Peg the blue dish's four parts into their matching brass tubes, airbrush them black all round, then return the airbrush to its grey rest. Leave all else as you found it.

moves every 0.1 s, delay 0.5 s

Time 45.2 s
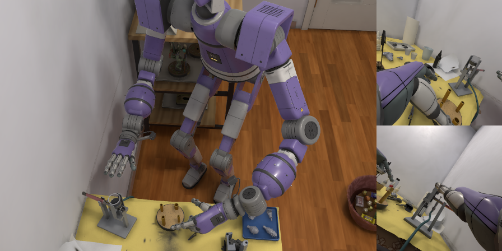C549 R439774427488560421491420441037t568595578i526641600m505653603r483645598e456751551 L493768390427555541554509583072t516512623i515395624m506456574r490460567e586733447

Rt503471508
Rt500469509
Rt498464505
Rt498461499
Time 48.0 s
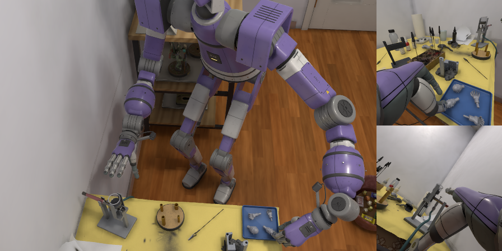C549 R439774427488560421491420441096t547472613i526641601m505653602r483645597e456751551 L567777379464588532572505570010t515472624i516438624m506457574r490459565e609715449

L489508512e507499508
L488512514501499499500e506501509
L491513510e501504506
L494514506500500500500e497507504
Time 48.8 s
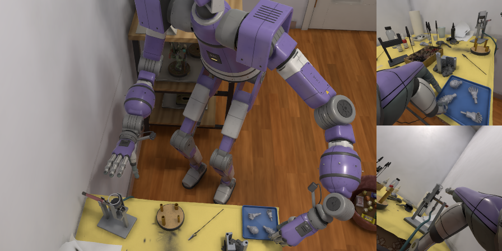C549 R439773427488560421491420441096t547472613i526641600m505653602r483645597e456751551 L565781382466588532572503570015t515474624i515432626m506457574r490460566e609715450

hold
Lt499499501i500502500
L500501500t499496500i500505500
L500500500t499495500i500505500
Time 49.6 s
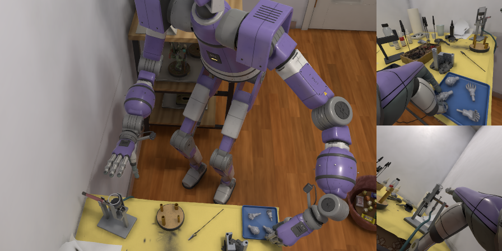C549 R439774427488560421491420441096t547472613i526641600m505653602r483645597e456751551 L563785384466588532572503569014t516473625i515433626m506457574r490460566e608717451

Lt500490497i501509497m500500497r500500497
Lt500492498i501507498
Lt500495499i500503499m500500497r500500497
Lm500500497r500500497
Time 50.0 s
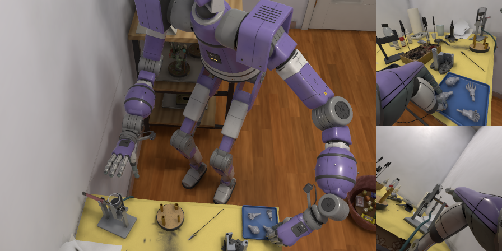C549 R439774427488560421491420441096t547471613i526641600m505653602r483645597e456751551 L563784384466588532572503569008t516470625i515438626m506457574r490460566e608717451

Lm500500497
Lt500496499i501504499m500500497r500499498
hold
hold
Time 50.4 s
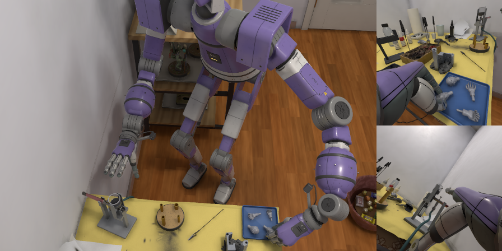C549 R439774427488560421491420441096t547471613i526641600m505653602r483645597e456751551 L563785384466588532572503569007t515469624i515439625m506456572r490460564e608717451

L500495500
L500489500
L499481500499500500500
L495476501497501500500
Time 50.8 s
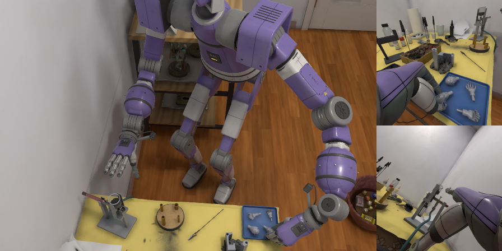C549 R439774427488560421491420441096t547471612i526641600m505653602r483645597e456751551 L563785384466588532572503569007t515469624i516438625m506456568r490459561e608717451

L482474503491506499500
L468474505483510499500
L459475506478513498500
L455475507476514498500
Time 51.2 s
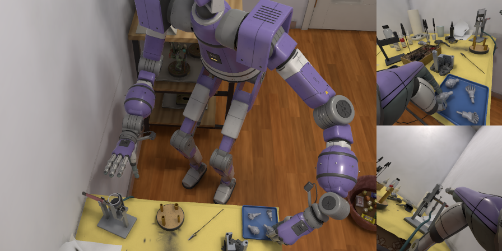C549 R439774427488560421491420441096t546471612i526641600m505653602r483645597e456751551 L563782384466589531572503569007t515469624i516438625m506456568r490459560e609716451

L454477507475514497500t501496499i500504499e504493499
L454479507475514497500t501495499i500505499e501493495
L454482508475513496500t501494499i500506499r500499499e498496493
L455485507475512496500t501493498i501507498m500500499r500499498
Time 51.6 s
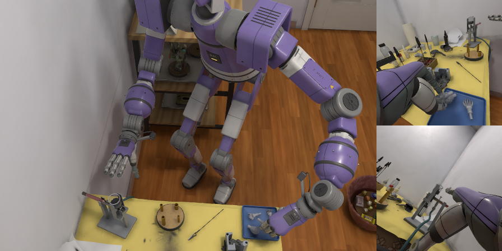C549 R439774427488560421491420441096t546471612i526641600m505653602r483645597e456751551 L554771384470593519578513561007t515469624i516438625m506456568r490459560e614711453

L454488508474513495500t501492498i501508498m500499498
L453489508474513494500t501491497m500500497r500499497
L454492507475511494500t501490497i502509497m500500497
L455495507475511493500m500499497r500499498
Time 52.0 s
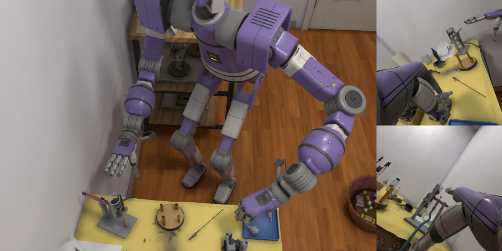C549 R439774427488560421491420441096t546471612i526641600m505653602r483645597e456751551 L538763386475597494588525540007t516469624i516438625m506456568r490459560e616708453

L455497507474511492500
L456499506474510492500i501509497
L454501506474509492500
L456504506474509491500
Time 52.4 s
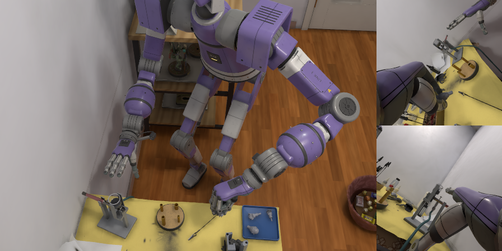C549 R439774427488560421491420441096t546471612i526641600m505653602r483645597e456751551 L519758388479591464595527513007t516469624i515439626m506456566r490458558e611712450

L456506506474509490500t501492498i501508498r500500499
L459508505476508491500t501491498i501509498
L466510504481506492500i501509497
L476512504486504494500
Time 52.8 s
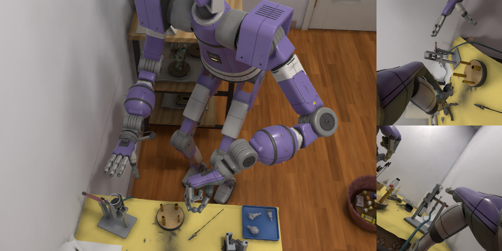C549 R439774427488560421491420441096t546471612i526641600m505653602r483645597e456751551 L498756390481573434598515488007t516468624i516439625m506455563r490457556e599726450

L487514502492502497500t501492498i501508498
L495515501497501499500t500495499i500504499m500500501r500500501
L499511501t500496499i500503499m500501502r500501502
Lm500501503r500501503
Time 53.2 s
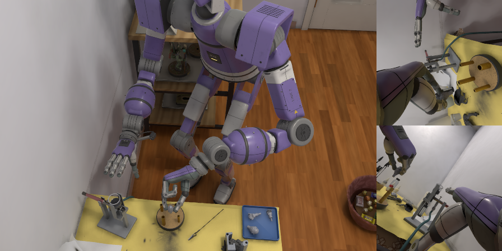C549 R439774427488560421491420441096t546471612i526641600m505653602r483645597e456751551 L481757391480549415597495475007t516468624i516438626m506455563r490457556e583737451

L500501500500500500500m500501503r500501503
Lm500500503
hold
L501500500
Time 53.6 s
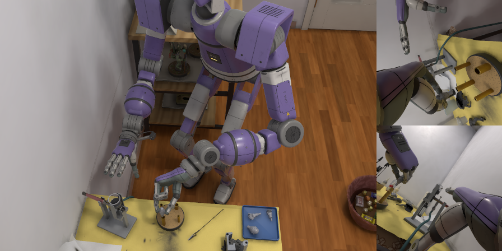C549 R439774427488560421491420441096t546471612i526641600m505653602r483645597e456751551 L476762391480541411596488473008t516469624i515438625m506455563r490457556e576741453

L502501500
L502503500
L501504500
L500505500
L500505500
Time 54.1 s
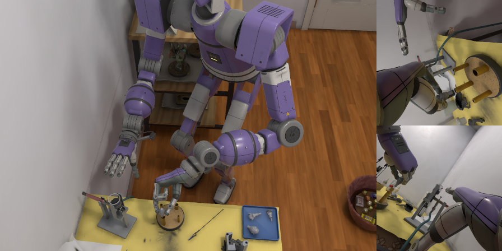C549 R439774427488560421491420441096t546471612i526642600m505653602r483645597e456751551 L475763392480541411595488473007t516469624i515438625m507456567r490458559e576742454

L500506500
L500506500
L500506500
L500505500
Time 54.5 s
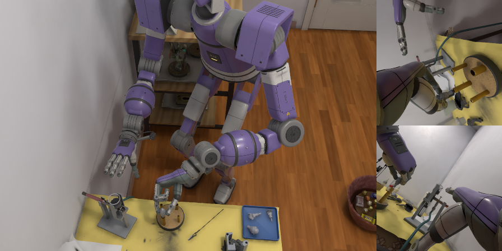C549 R439774427488560421491420441096t546471612i526642599m505653602r483645597e456751551 L476764392480541411596488473007t516469624i515438625m507456567r490458559e577742454

L500504500
L500503500
hold
hold
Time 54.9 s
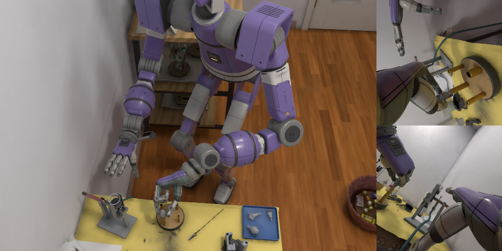C549 R439774427488560421491420441096t546471612i526642599m505653602r483645597e456751551 L476766392480541411596488473007t516469624i515438625m507456567r490458559e577742455

L501501501t500497499r500500501
Lt500499500i500502500
L501500501t500501500i500499500r500500499
L501498502i500499500r500500499
